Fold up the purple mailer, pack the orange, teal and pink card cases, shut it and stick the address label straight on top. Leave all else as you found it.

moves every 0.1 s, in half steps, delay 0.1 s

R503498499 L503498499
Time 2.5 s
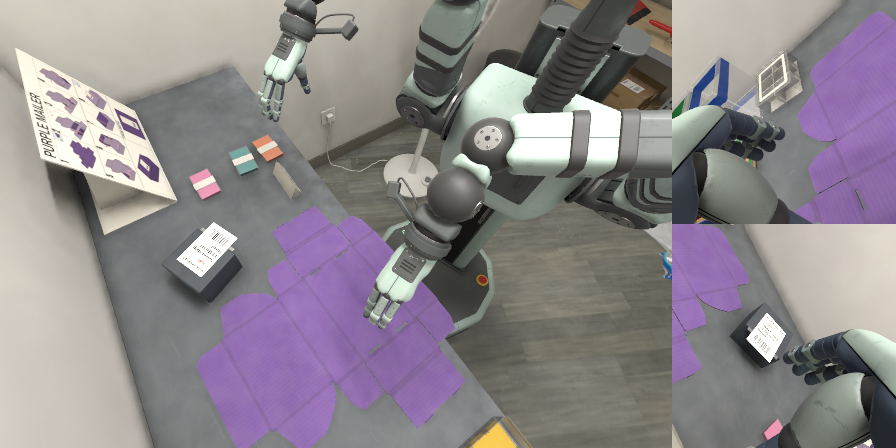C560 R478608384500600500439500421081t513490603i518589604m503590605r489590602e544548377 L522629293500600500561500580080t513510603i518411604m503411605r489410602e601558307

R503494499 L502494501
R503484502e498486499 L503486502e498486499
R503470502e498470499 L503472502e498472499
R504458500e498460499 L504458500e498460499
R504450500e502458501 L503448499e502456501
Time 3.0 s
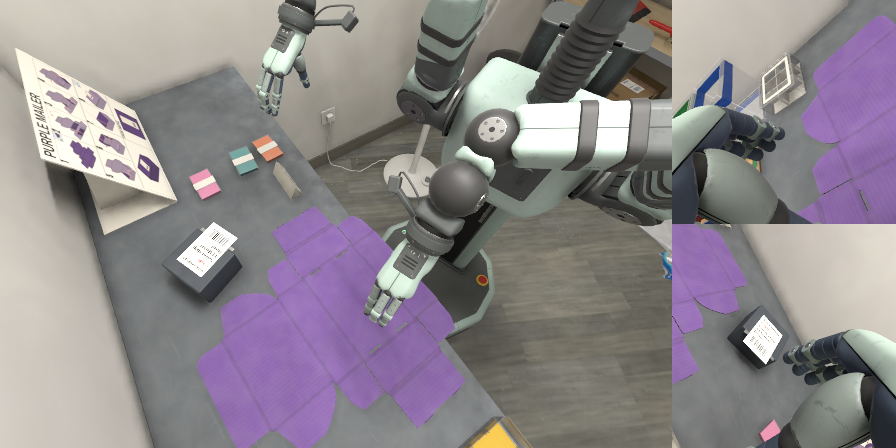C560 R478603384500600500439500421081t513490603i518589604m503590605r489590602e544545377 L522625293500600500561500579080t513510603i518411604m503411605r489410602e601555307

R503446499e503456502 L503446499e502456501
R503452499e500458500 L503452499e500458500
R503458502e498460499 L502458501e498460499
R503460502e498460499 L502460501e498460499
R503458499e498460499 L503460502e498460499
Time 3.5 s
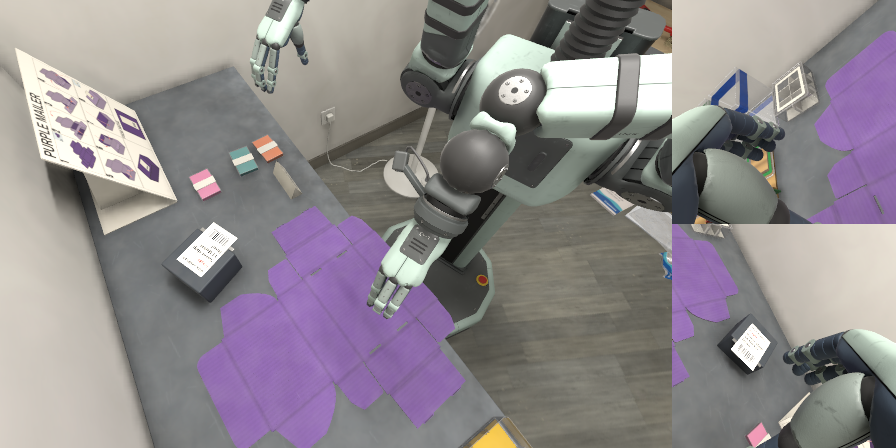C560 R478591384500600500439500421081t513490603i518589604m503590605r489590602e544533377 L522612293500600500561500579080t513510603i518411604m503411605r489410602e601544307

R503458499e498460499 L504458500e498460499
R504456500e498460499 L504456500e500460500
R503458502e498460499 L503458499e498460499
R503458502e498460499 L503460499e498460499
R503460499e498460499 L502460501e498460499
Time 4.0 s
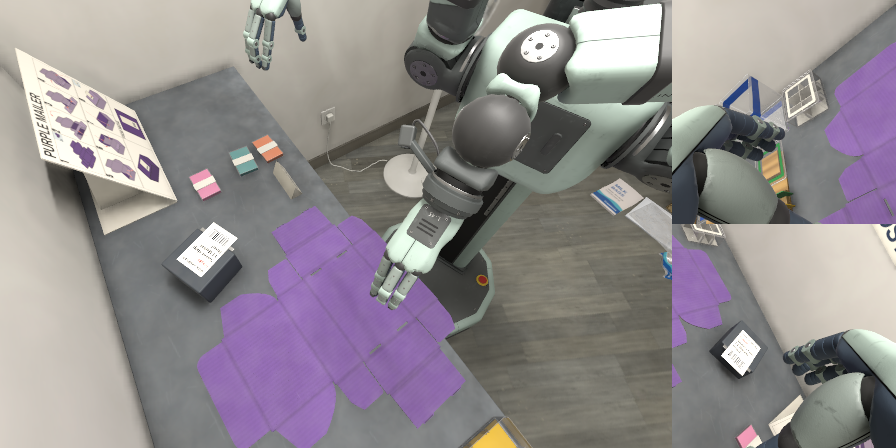C560 R478579384500600500439500421081t513490603i518589604m503590605r489590602e544522377 L522601293500600500561500580080t513510603i518411604m503411605r489410602e601532308

R503464499e498460496 L503464502e497462498
R504476500e494466494 L503476502e496468495
R504490500 L504490500
hold
R502498501
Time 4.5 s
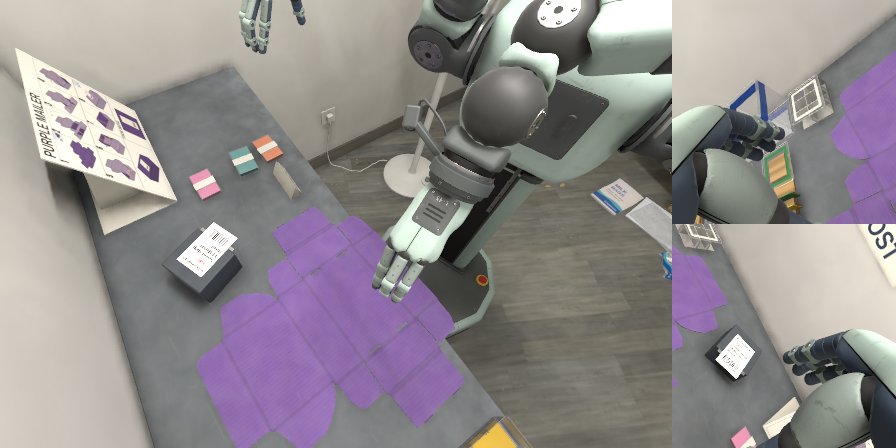C560 R478574384500600500439500421081t513490603i518589604m503590605r489590602e544513377 L522595293500600500561500579080t513510603i518411604m503411605r489410602e600524307

hold
hold
B500500498
B497502489
B492506474
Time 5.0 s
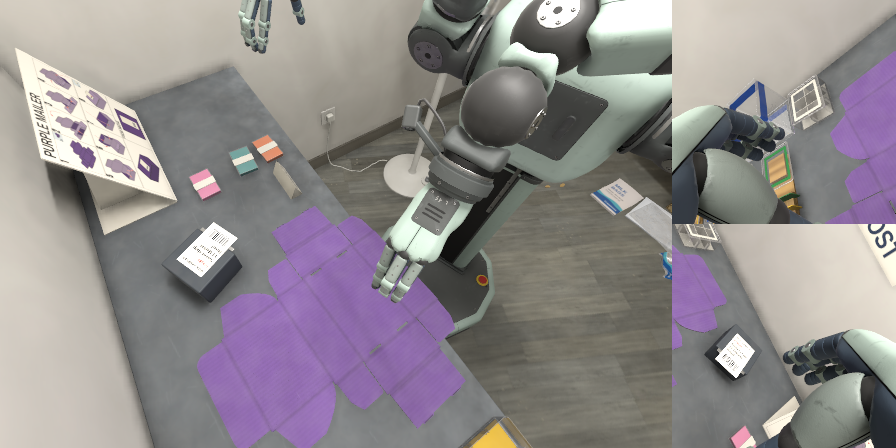C560 R478573384500600500438500421081t513490603i518589604m503590605r489590602e543513377 L522595294500600500561500579080t513510603i518411604m503411605r489410602e600524307

B488509457
B485512444
B482514436
B481514433
B482514435
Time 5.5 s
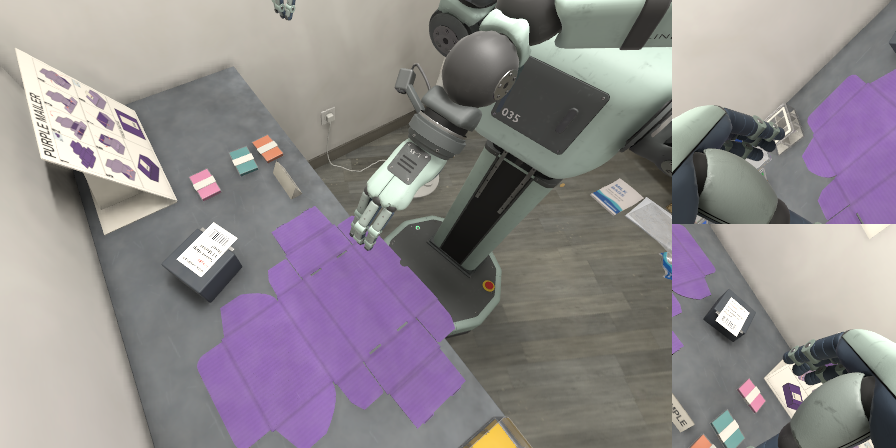C560 R490573410500600500425500434081t513490603i518589604m503590605r489590602e552513389 L516594313500600500575500566080t513510603i518411604m503411605r489410602e597524310

B485512443
B488509457
B493506472
hold
hold
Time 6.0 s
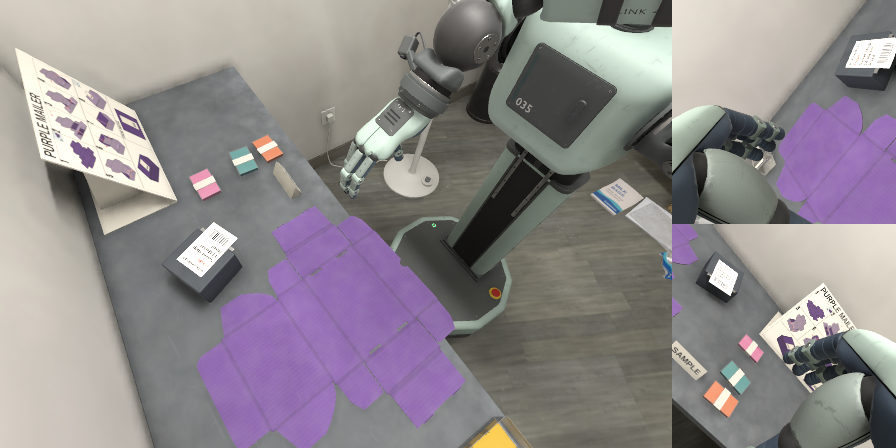C560 R505573430500600500415500448081t513490603i518589604m503590605r489590602e563513400 L514594330500600500585500553080t513510603i518411604m503411605r489410602e592524315

B500500500
E510503
E535509
E563517
E580521
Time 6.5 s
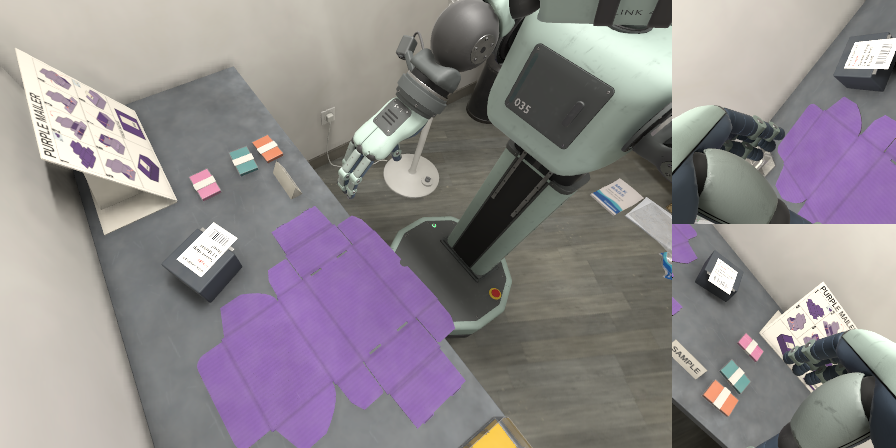C560 R505573430500600500415500448081t513490603i518589604m503590605r489590602e563513400 L514594330500600500585500553080t513510603i518411604m503411605r489410602e592524315

E574519
E549513
hold
hold
hold
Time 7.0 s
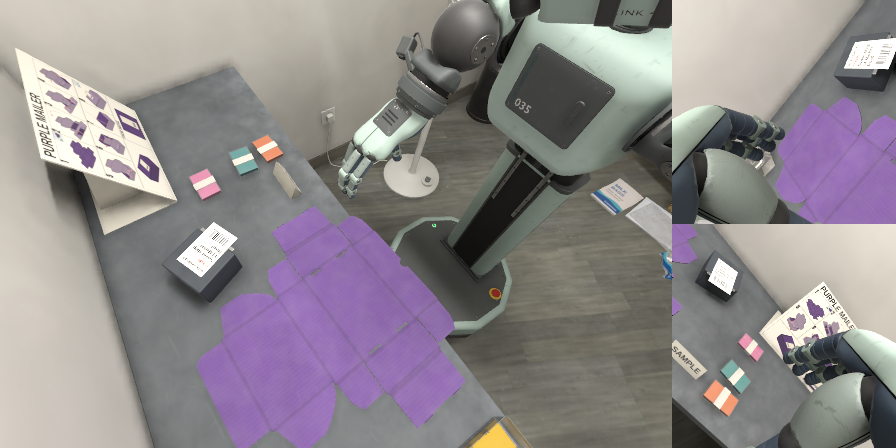C560 R505573430500600500415500448081t513490603i518589604m503590605r489590602e563513400 L514595330500600500585500553080t513510603i518411604m503411605r489410602e592524315

hold
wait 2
Lt501500500i500499500
Lt517490502i501494498m500497500r500499500
Lt542465496i502486493m500488497r499493498
Lt550439481i504474483m500473491r498487494
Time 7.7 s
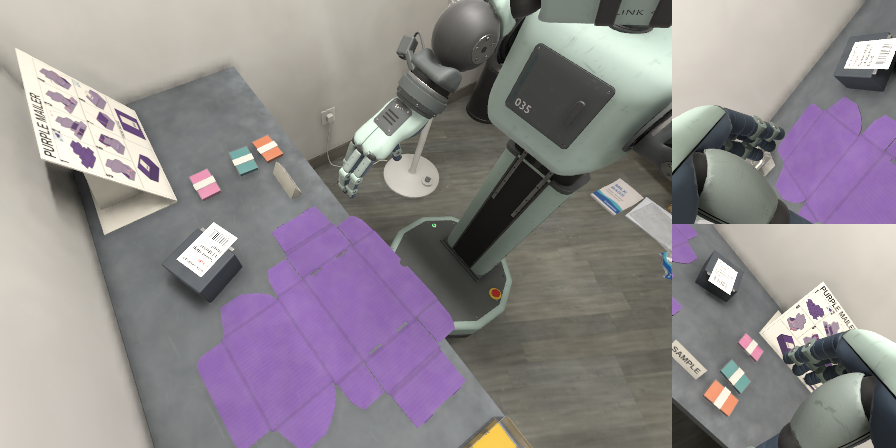C560 R505573430500600500415500448081t513490603i518589604m503590605r489590602e563513400 L514594330500600500585500553080t516509604i518410604m503410605r489410602e592524315

Lt531424465i504476482m500467484r497475485
Lt498430461m500474484
Lt483455473m500489491r498485489
Li500496495m500494494r498492492
Li500497496r499494494
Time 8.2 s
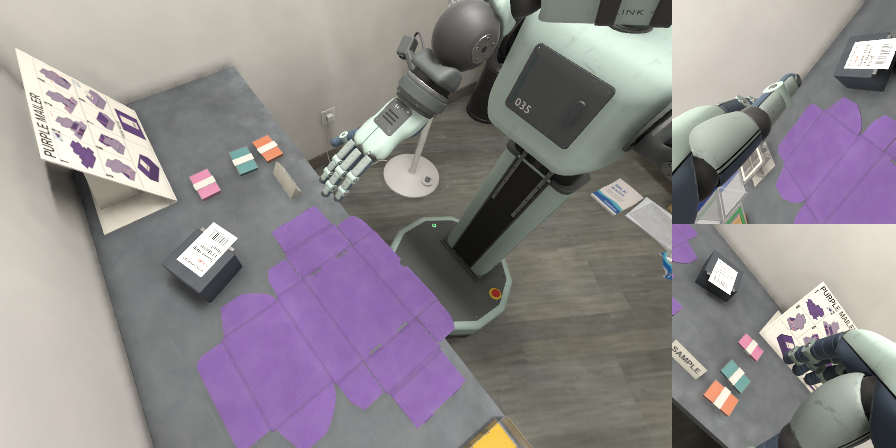C560 R505573430500600500415500448081t513490603i518589604m503590605r489590602e563513400 L514594330500600500585500553029t557420566i522383585m503374589r486384588e592524315

Rt501500500i500501500 Lt495497499
Rt517510502i501506498m500503500r500501500
Rt542535496i502514493m500511497r499507497 Lt498499500
Rt550561481i504526483m500527491r498514494
Rt531577465i504524482m500533484r497525485
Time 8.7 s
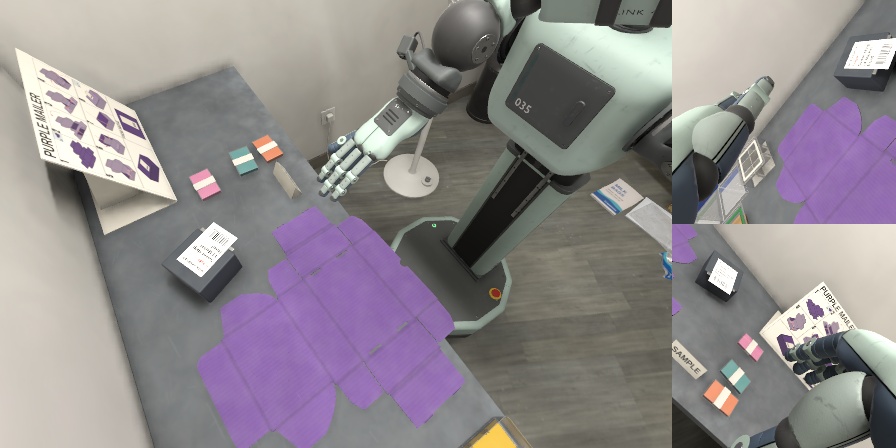C560 R505573430500600500415500448081t529498605i519594602m503593605r489592602e563513400 L514594330500600500585500553025t547413562i522380581m503371586r485378582e592524315

Rt498570461m500527484r497520488
Rm500511491r498517486 Lt501500500
Ri500504495m501506494r498509492
Ri500503496r499506494
Rt495503499 Lt498499500
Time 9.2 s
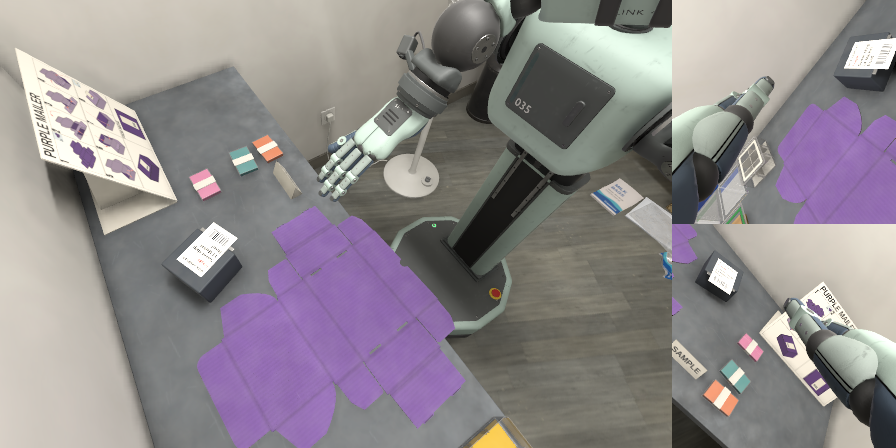C560 R505573430500600500415500448025t550585563i522619583m504627588r485620583e563513400 L514594330500600500585500553025t548413563i522380581m503371586r485378582e592524315

R501502498 Lt497499500
R495510497501498498500
R487522494500496496500e483502504
R480534490501496494500t501500500e477504507 Lt501500500
R475546487501494494500e470506507
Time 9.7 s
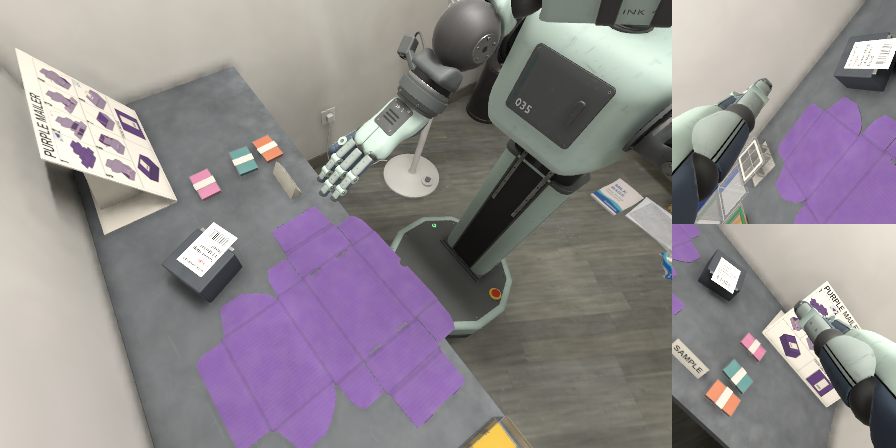C560 R502577429502600501416502446025t547587563i522620581m504629586r485622582e560514401 L514594330500600500585500553024t545412563i522380581m503371586r485378582e592524315

R470558484501492491500e461508509
R468570480502492489500t498501500e455512512 Lt501500500
R468582475502490489500t497501500e450516512
R471594468503488488500e448518512
R477602462503486488500e444522514 Lt498499500
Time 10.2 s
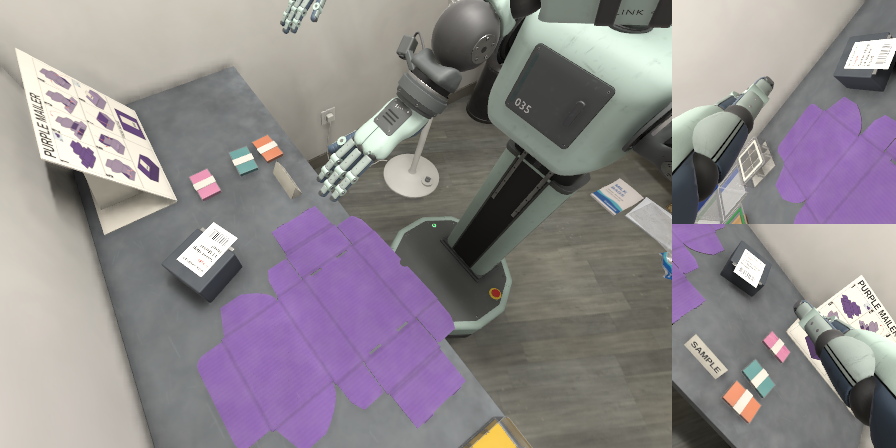C560 R494593425511599502420510441025t547587563i522620581m504629586r485622582e551516403 L514595330500600500585500553025t547413562i522380581m503371586r485378582e592524315

R483610456504484490500t501500500e441526515 Lt497499500
R490614451504482490500e440532517
R499616445502482489500e439536519 Lt499500500
R508614439500480493500t501500500e440540521 Lt502501500
R516610432499480494500e441542522
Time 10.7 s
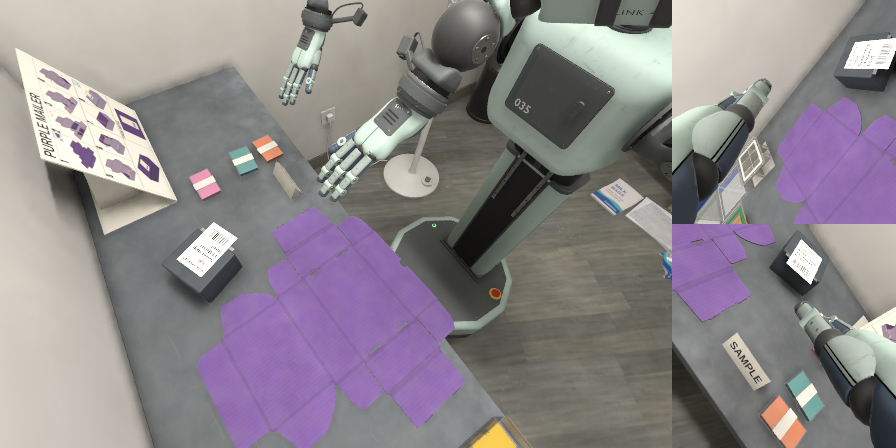C560 R490627411522597508433521429025t547587562i522620581m504629586r485622582e532526409 L514595330500600500585500553024t545412562i522380581m503371586r485378582e592524315

R525602430499480497500e446544523
R528592428498480499500t498501500e447548524
R533582424496480502500t497501500e452550524
R533568424495480504500e458550526
R532554426494482506500t499500500e463548526
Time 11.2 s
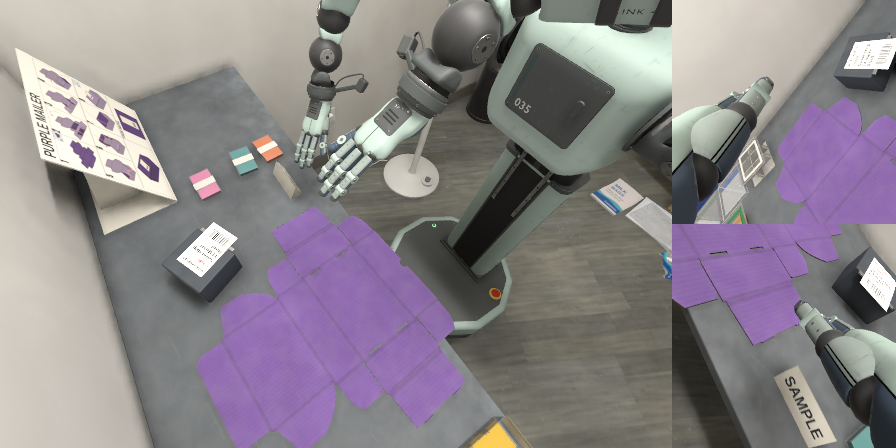C560 R496653392522597511448521417024t546588562i522620581m504629586r485622582e519538416 L514595330500600500585500553025t547413562i522380581m503371586r485378582e592524315

R528540428493484507500t501499500e467548527
R525530430492486509500e470546526
R520520437493488512500e474544526
R514510443493490512500t501500500e479540527
R510504450493492512500e483536523
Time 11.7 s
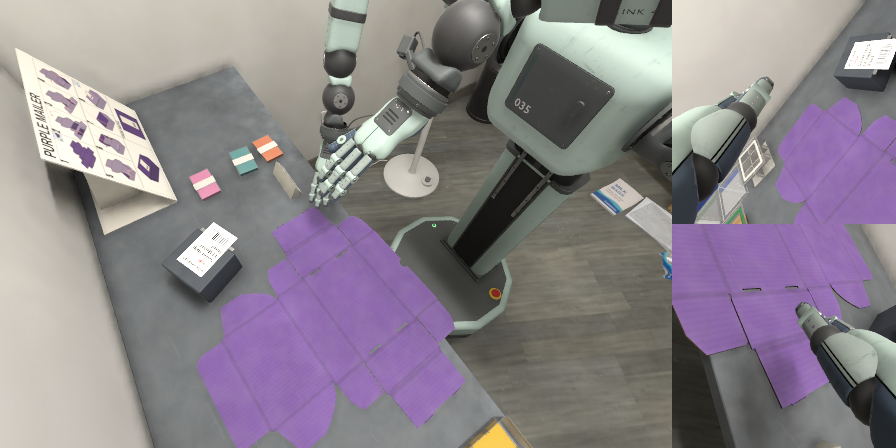C560 R502663376515599508458513410025t546587562i522620581m504629586r485622582e513548421 L514594330500600500585500553025t547413562i522380581m503371586r485378582e593524315

R505498458494494513500e486532522
R503494464495494511500e488528519
R501492472496496510500e492522514
R499492478497498508500e494516513
R501492484497498505500e496514510
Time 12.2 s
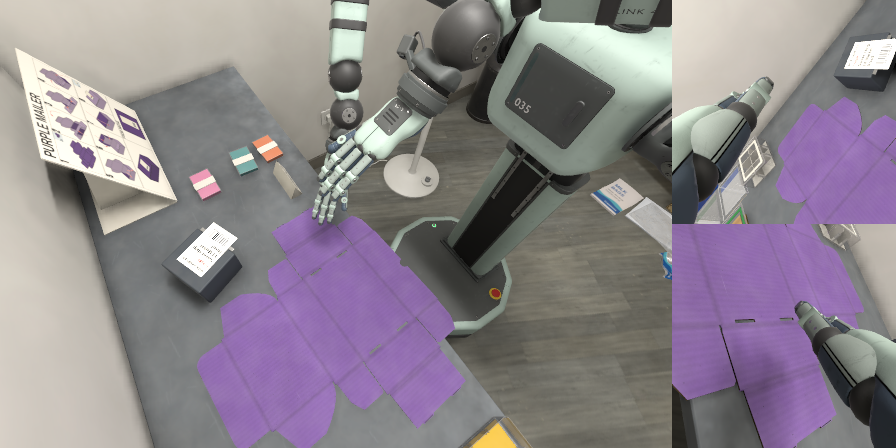C560 R502663365504600504463505407025t547587562i522620581m504629586r485622582e509556427 L514594330500600500585500553025t547413562i522380581m503371586r485378582e592524315

R499494490497498505500e497510505
R500496496e498506503
Re498504499
hold
hold
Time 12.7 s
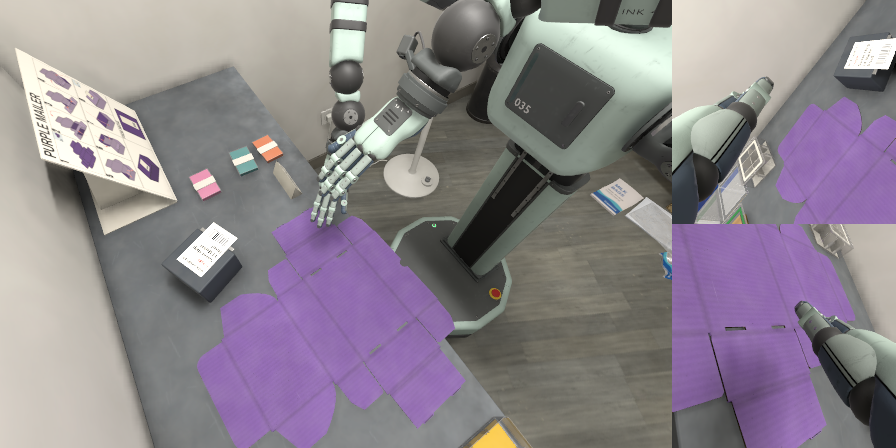C560 R502662362501600502464502407025t547587562i522620581m504629586r485622582e509558429 L514594330500600500585500553025t547413562i522380581m503371586r485378582e592524315

hold
hold
hold
R506496499
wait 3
L526530476500506500500
L553562453500514500500
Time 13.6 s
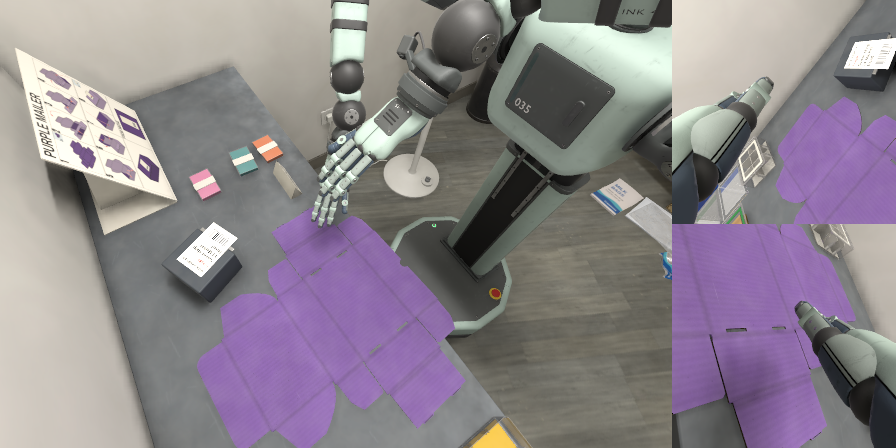C560 R502662362501600502464502407025t547587562i522620581m504629586r485622582e509557429 L514595329500600500585500552025t547413562i522380581m503371586r485378582e593524312

L573582432501518498500
L580588425501520498500
L580592425501522498500
L578592428501522498500e540552395
L577594430501522498500
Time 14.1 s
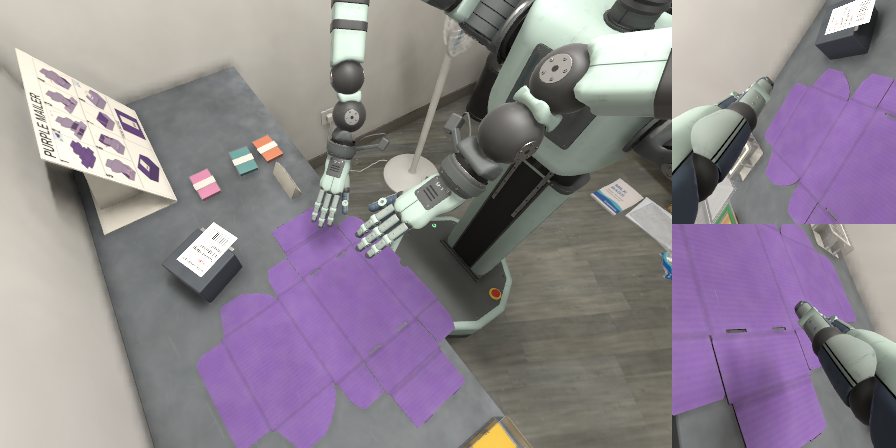C560 R502662362501600502464502407025t547587562i522620581m504629586r485622582e509557429 L531616313501600500592499538025t547413562i522380581m503371586r485378582e601529292

L576594427501520498500
R503498499502500501500 L573596428500520500500
L572598430500520500500
L567602434501520498500
R502500501 L558602442501520498500
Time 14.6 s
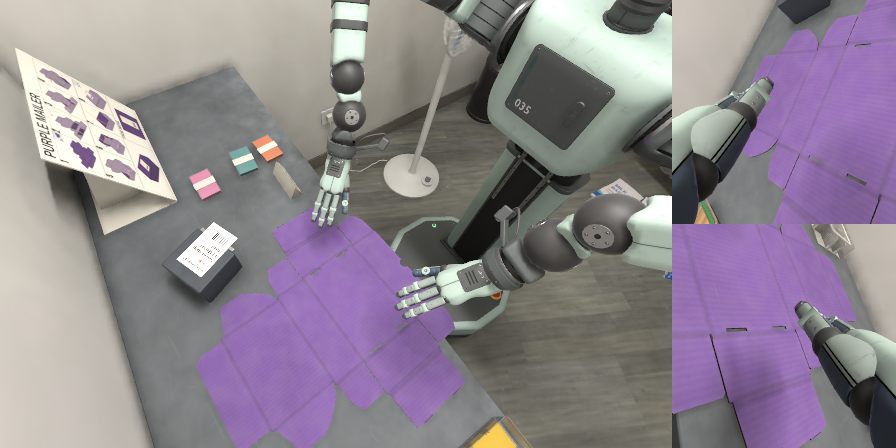C560 R502662362501600503464503407025t547587562i522620581m504629586r485622582e509557428 L551642294502600500598498520025t547413562i522380581m503371586r485378582e618550265

L539592456500516500500e561590463
R499506502 L523582474499512502500
R494524499497500501500 L504574486498508503500
R492546495494498501500 L491570492498506503500
R487562490494498501500 L484566495499504506500
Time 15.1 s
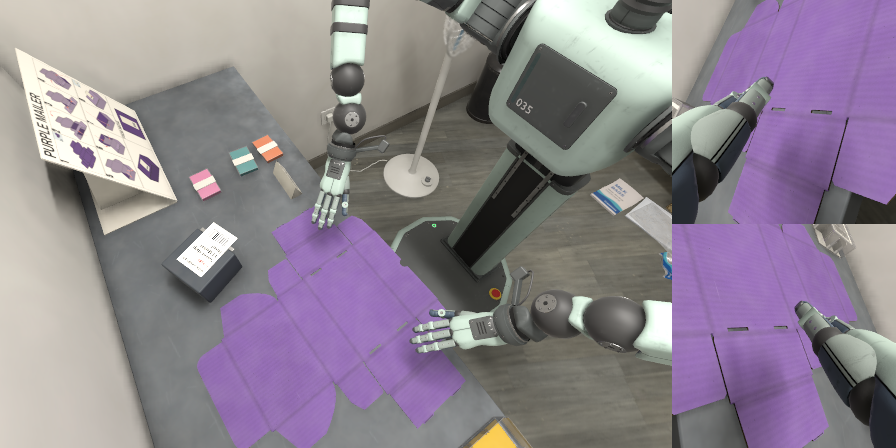C560 R502664362500600502464502407025t547587562i522620581m504629586r485622582e508559428 L560666283502600501600498507025t547413562i522380581m503371586r485378582e630572256

R486572489493496503500 L483560494499502509500
R489566488493496503500 L485550493499502509500
R493550493493498503500 L489536495500502507500
R497526498 L494518499
R500508500
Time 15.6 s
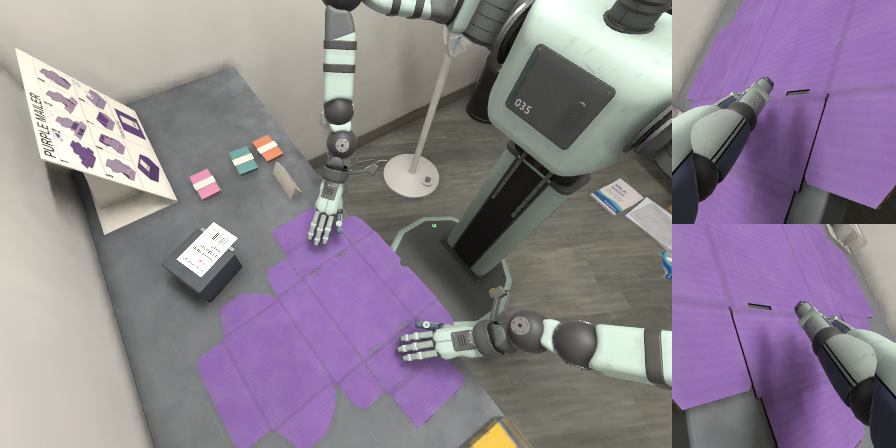C560 R498682358499600497467496406025t547587562i522620581m504629586r485622582e504575422 L555682281496600500600504505025t547413562i522380581m503371586r485378582e623583256

R502500501
hold
hold
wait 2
R499498502 L503496502
hold
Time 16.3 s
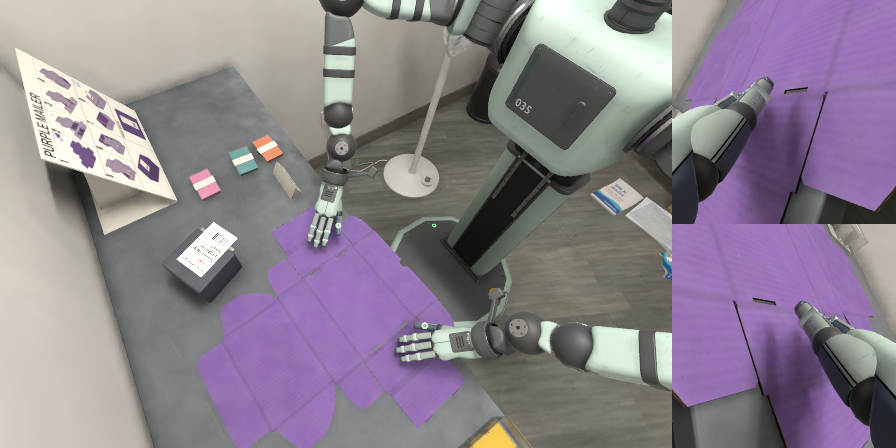C560 R498682358498600496467496406025t547587562i522620581m504629586r485622582e504575422 L555682281495600500600505505025t547413562i522380581m503371586r485378582e623583255

hold
hold
R501500503 L502502501
R502504501 L502504501
R502508501 L502506501
R502508501 L501506503
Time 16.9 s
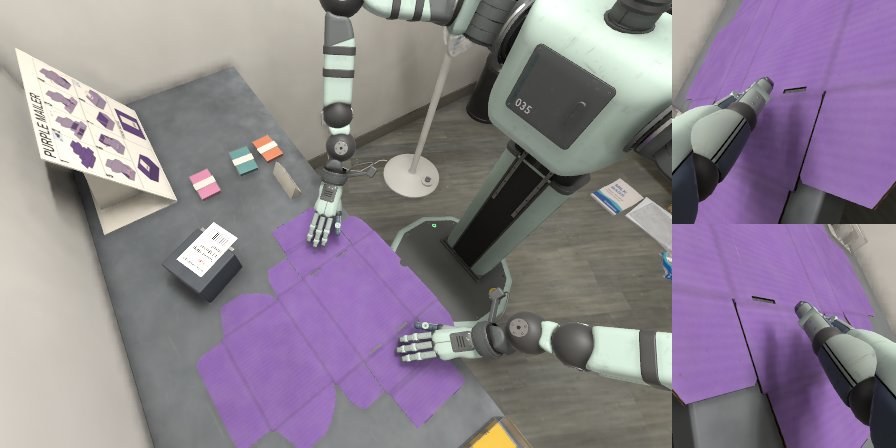C560 R498682358498600496467496406025t547587562i522620581m504629586r485622582e504576422 L555682281495600500600505505025t547413562i522380581m503371586r485378582e623583256

R502506501 L501506503
R502506501 L500506500
R502506501 L500506500
R502506501 L502506501
R502506501 L502506501
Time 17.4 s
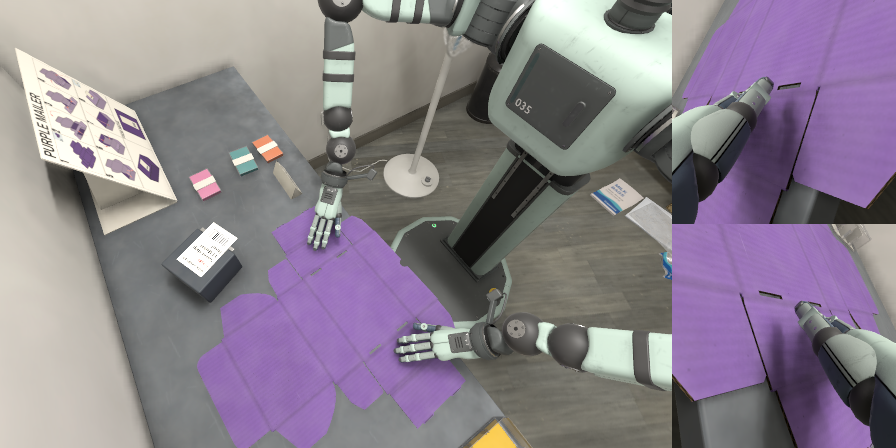C560 R498685358498600496467496406025t547587562i522620581m504629586r485622582e504578421 L555684281495600500600505505025t547413562i522380581m503371586r485378582e622584256

R502506501 L502508501
R501508503 L502508501m501500499
R501508503 L502506501m501501501
R501508503 L502504501
R500506500m499499501 L502504501
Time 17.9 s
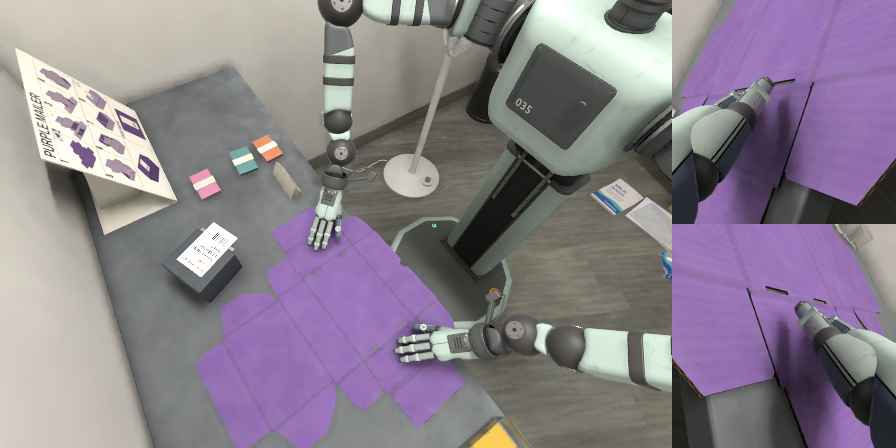C560 R498687358498600496467496406026t547587562i522620581m504630584r485622582e503579421 L555686281495600500600505505026t547413562i522380581m503369583r485378582e621586256

Rm499498502 L502504501m501503503
Lm501503504
Rm499497503 Lm501504504
Lm501503504
Lm501504505
R507504507m499497503 L505504503
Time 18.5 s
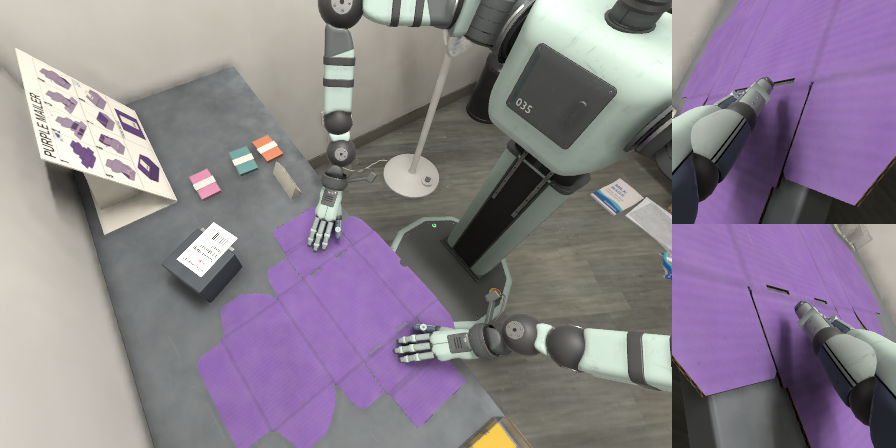C560 R498687358498600495467495406026t547587562i522620581m504630584r485622582e503580420 L555686281494600500600506505026t547413562i522380581m503369583r485378581e621586256

R517506515501502498500 L509504508500504496500m501505506
R528506527503504499500 L517506515500506496500
R538504538503506499500i500499501m501495506 L524506522499508497500m502505506
R548504544503508499500m501494507 L531506529499508497500
R555506548503510499500 L535504531500510496500i500501501m503506507
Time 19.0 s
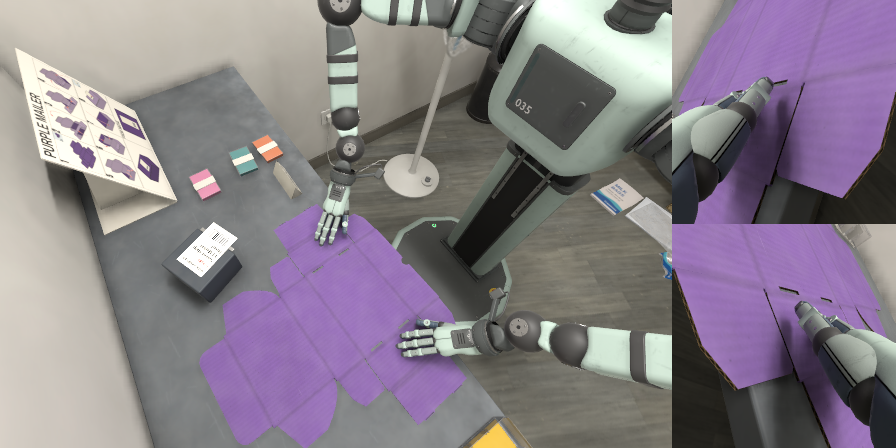C560 R504687363497600495463494407026t547587562i522621581m502631582r485623581e504580424 L558687284494600500600506501026t547413562i522379581m502369583r485378581e622586256

R558506550504510498500i500499502m502494507r500499501 L532506532500512496500
R555506548504508498500m502496506 L530506531500510496500i500501502m503507507
R546508540504506498500 L526506526500508496500m504507508
R535508531504504498500m502493508 L522506521500508496500m504508509
R524506522504502498500i501499501m502492509 L518508513i501500500m504509509r500501501
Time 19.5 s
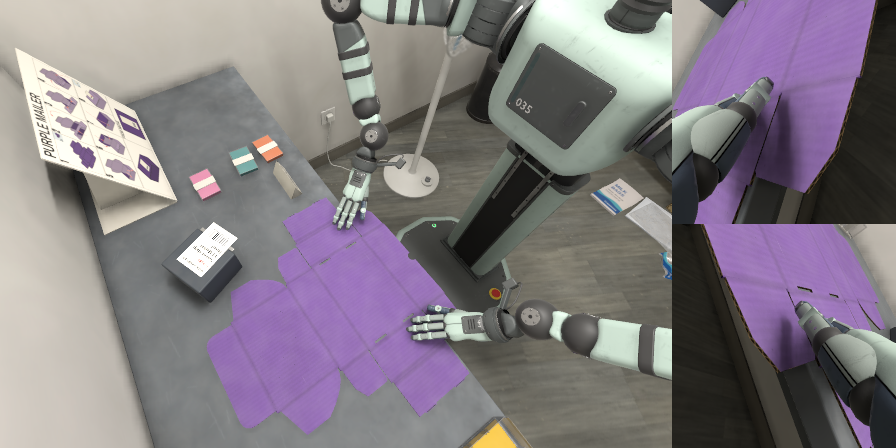C560 R516688373497600495456494410027t547587562i522621580m503632582r485623581e505584432 L564687291494600500600506494026t547413562i522379581m503369583r485378581e625587255

R513506513 Li501501501
R506508509504500498500m502492509r500498502 Lm503509509
Ri500499502 Li501500500m503509510
Ri500498502m501491509 Lm503509509r500501501
R508506510m501491510 L510506506m503510510
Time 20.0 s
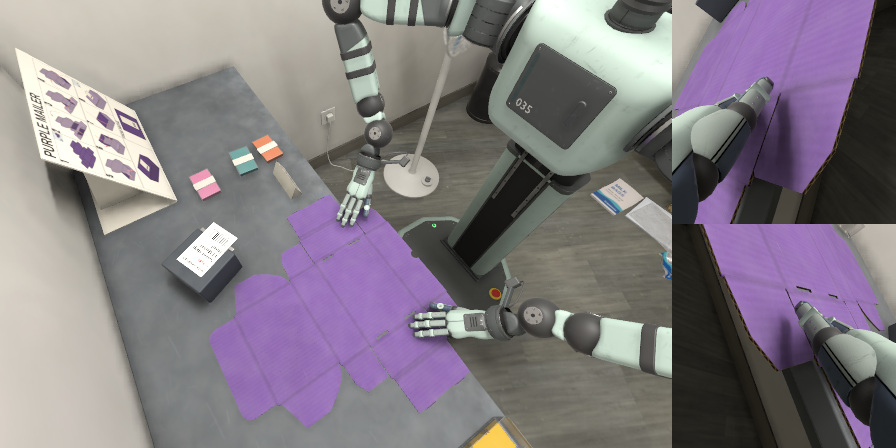C560 R518688375497600495455494411026t547587562i523621581m504631583r485622581e505585434 L565687291493600500600507493026t547413562i523379581m504369583r485378581e626588255

R513508513i500499500m501490510 L514508508i500501500m503511511
R517508518i499499501 L519508512i499500500
R524508522m501490510 L524508518501504494500i499500500
R526508526504502498500i499498503m501490510r500499502 L526508519
R528508527i500499502 L528508520m502511511
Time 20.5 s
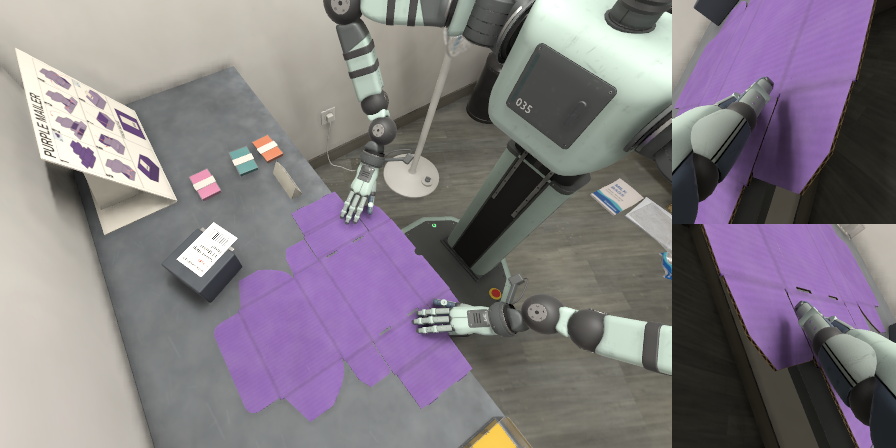C560 R521687377497600494455493411026t547587562i523620581m504630584r485621582e505586436 L567687294493600501599507492026t547413562i523379581m504370584r485378582e627588255

R526506526m501490511 L526508519499504494500m502511511
R521508520507500497500i500499500m500490511r500498502 L521508515m502512512
R515508514i499500500m500489511r500497503 L515508510
Ri500500499m500489510 Lm502512512
Ri500499500m500490510r500499500 L510508504
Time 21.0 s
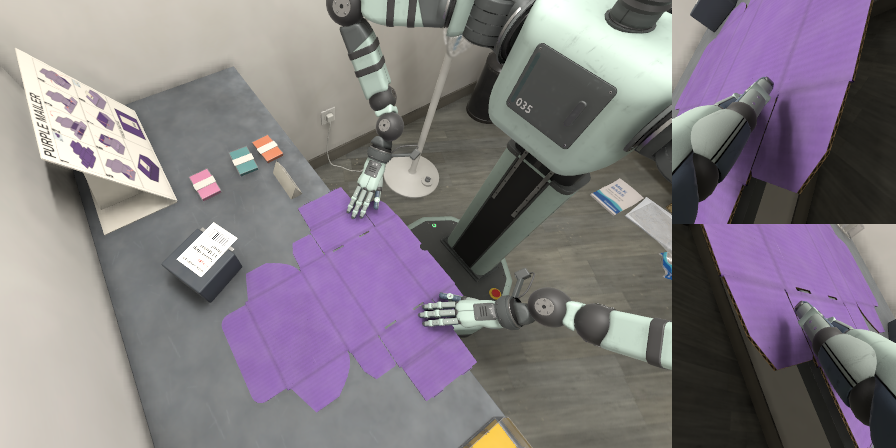C560 R525687381496600494454493411025t547587562i522620582m504630584r485621583e507589440 L571687297493600501599507491025t547413562i522379581m504370584r485379582e629589255

Ri500499500m500489511
Rm501488511r500500499
R506498509i500500501m501488512r501499501 L508498503m502513512
R506482509 L507480497
R506472506i500501500m500489511r500501500 L504464490m501512511
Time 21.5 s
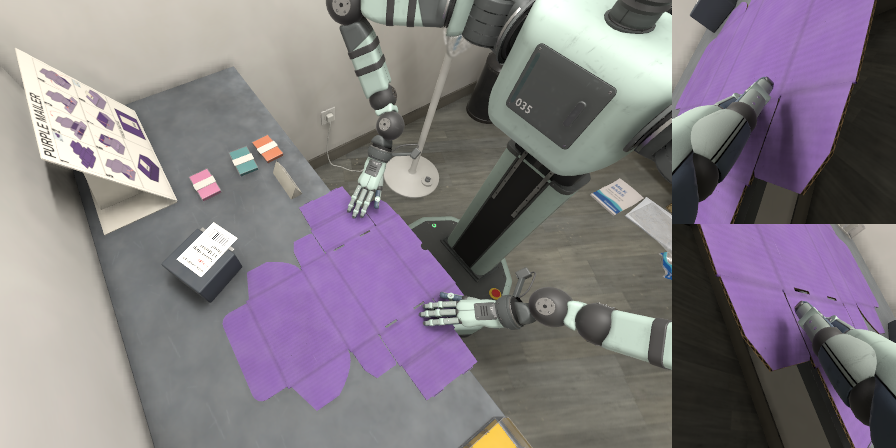C560 R525686381497600495454494411024t547587562i522620582m505627587r485620582e507589441 L571685297493600501599507491024t547413562i522379581m505373588r485379582e630589255

R503470502m499492507 L500458486500500496500m499509508
R510476499504492498500m499499500 L491462480504496498500m498497498r500499500
R524486496507480497500i500500499m499508492 L481474474510492499500m498493494
R536494492509466496500i500501499m500510491 L465486469523482500500m499491492
R545496488512454496500i500500499m500508492 L444490465539470501500m499493493
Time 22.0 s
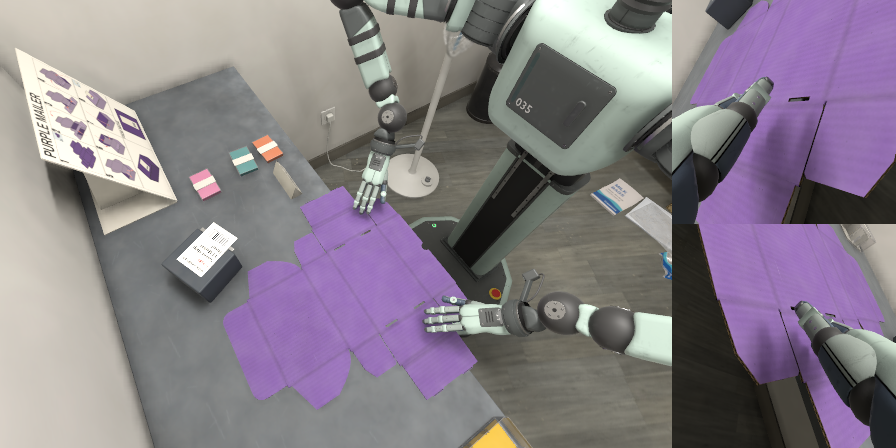C560 R529681381499600499463499407022t547587562i522621582m504623592r485622582e507581440 L568677292495600506600505495022t547413562i522379581m504378593r485378582e634580255

R547496485513450494500i500499500m500504496 L429490463551460501500m500494494r500500499
R540498485512456496500i500499501 L422486463558452501500e477514500
R531500489508468498500 L419482464562450503500r500500499
R521502492506482499500 L418478465562450503500
R511506497504490498500 L416474464562448503500
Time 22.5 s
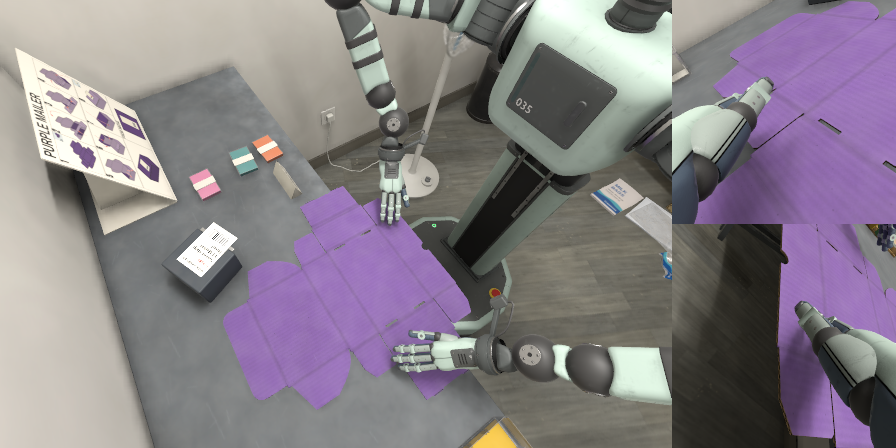C560 R539680377501600510501510400025t547587562i522621581m504629586r485622582e504573423 L545672282479582554591497541025t547413562i522379581m504371586r485378581e627583255

R504510500501496498500 L414472460563448501500r500500501
R502512501 L413470455564448502500
R501516503 L410468451562450503500
R501518503 L408466443562450503500
R501522503 L405466434562448503500
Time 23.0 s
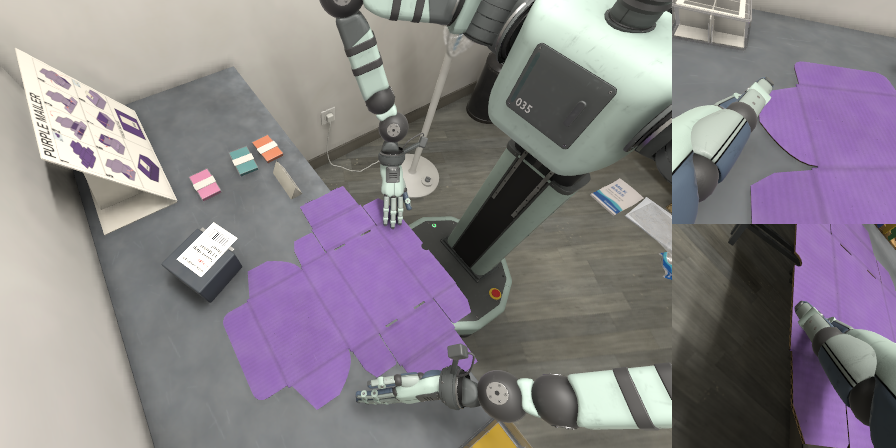C560 R539684378501599510503510401025t547587562i522620581m504630585r485622582e504576421 L520663269447542573565465567025t547413562i522379581m504371586r485378582e617591257

R502522501 L413470432556452502500
R502522501 L428476438546462502500
R502514501 L453482459529474502500
R502506504m500499502r500501499 L480492483513488501500
L498496496504496500500
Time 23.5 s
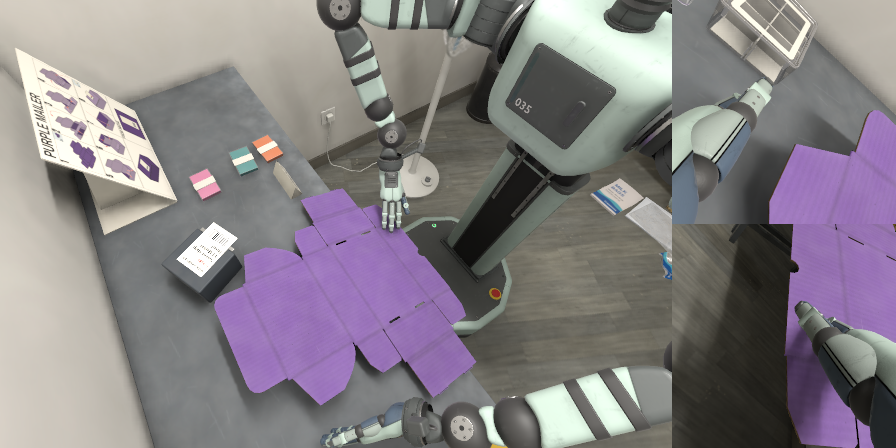C560 R539688377501600510502510401025t547587562i522620581m503630585r485622582e503580421 L503657256426516565546442567025t547413562i522379581m504371586r485378582e609597261

R503500502
Rm500499501r500500499
Rm501498501 Lt502501501i500501502
Lt515516510i498508509m500506506r500502501
Rm501499501 Lt518540525i497516515m500515512r501506506
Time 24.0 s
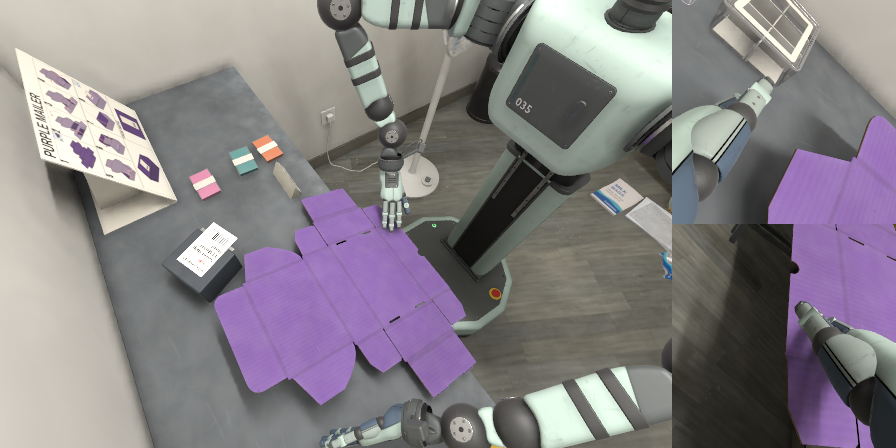C560 R539688377501600510502510400024t547587562i522620581m504628587r485621583e503580421 L503657255425516565546441567026t550415564i522381583m504372587r485379583e608598261

Rm500500499r500501499 Lt501564537i496524518m499527517r503519514
Rm500501498 Lt465578534i497523515m499533514r503520515
Lt454564521i498517509m500525508r503524513
Rm500501497r500502498 Lt461537507m500514503r502516507
Rm500501497 Lt481520498r501510504
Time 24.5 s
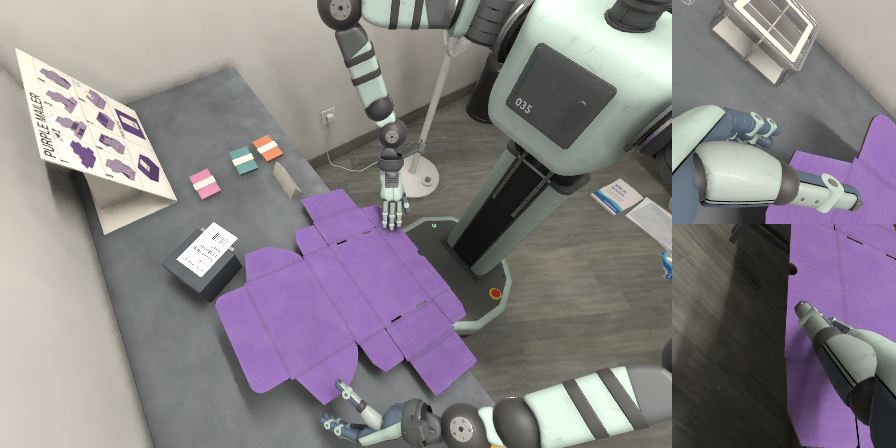C560 R539688377501600510502510401024t547587562i522620581m504627588r485622582e503580421 L503657255426516565546441567077t529498606i518408603m503408605r489403600e608598261

Rm500501496 Lt491509498
Rm500502495 L506508506501500498500t494505498m500501500
Rm500502495 L514526511506500494500
Rm499502495r500499500 L521542515508500491500
Rm499501497 L524550518511500490500t499501500
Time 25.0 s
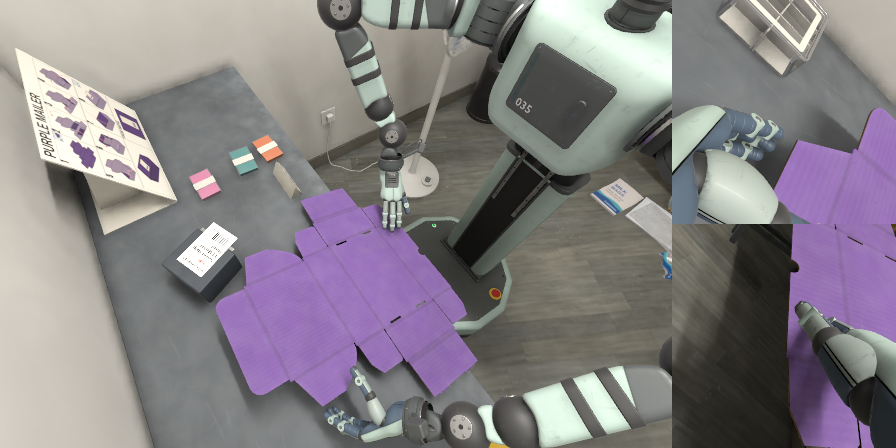C560 R539688378501600510503510401025t547587562i522620581m504629583r485623581e503580421 L505662257426516565543438565080t513510603i518410604m503410605r489410602e608599261

Rm500502499 L520544517510500492500
Rm500503499r500499500 L508526517505500496500
Rm500499504r499501498 L489512529503502499500
Rm500498504 L469506546502504501500e476518516
Rm500497504 L456504560501506503500
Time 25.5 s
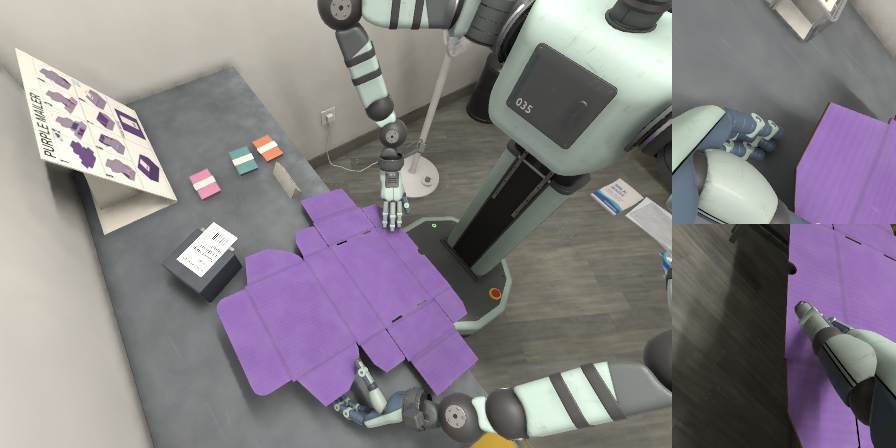C560 R539688377501600510502510400026t547587562i522620581m504631583r485621584e503580421 L506669262427515567542433561080t513511603i518410604m503410605r491411603e607603262

Rr500501497 L456504560498508503500
Rm500499501r500501497 L467502545498508503500
Rr500501497 L485500524498506503500r497497499
R502494501500500500500r499501496 L499494509497504505500
R503484499497500501500r499502495 L503486502497504505500r497496499
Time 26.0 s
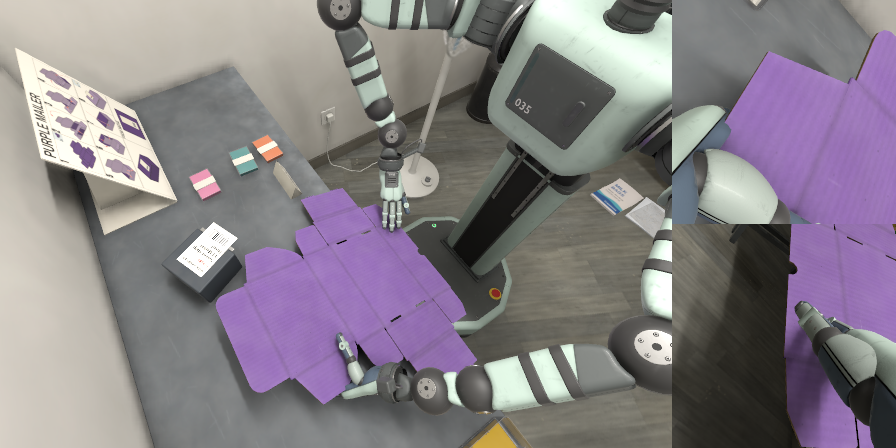C560 R539688378501600510503510401025t547587562i522620581m504629585r486621583e503580421 L497669273431515571548436560080t513511603i518410604m503410605r491411603e600606266

R503474495493502500500r499503495 L503482499497504505500r497497499
R505466492486504500500r500501500 L502482501498504503500i500501500r500499500
R493474477481504500500r501498503 L503486502496504502500r501501500
R465496454478506501500r501498503
R436514429476508501500e497528489 L502496501498502503500
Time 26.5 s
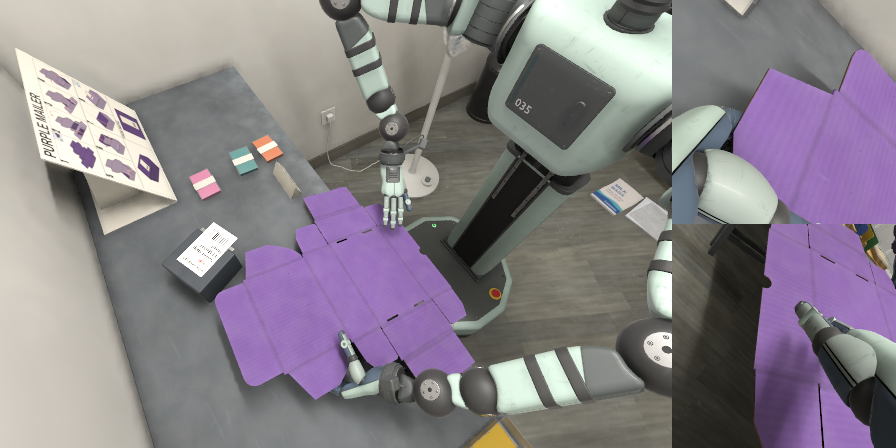C560 R536683371501600496499496400025t547587562i522620581m504629585r485621582e504580426 L498666273433515573552439560080t513511603i518411604m503410605r489409602e601604265

R412520410476510501500e497534479 L502498501i500501501
R416518419478508501500e498530473 L503496502i500500501e500506500
R441514444486504500500e499524471 L506496501499500502500
R467522470493502500500e500526477 L508492503498502503500
R486540489r499499501e502540485 L510488504496504502500
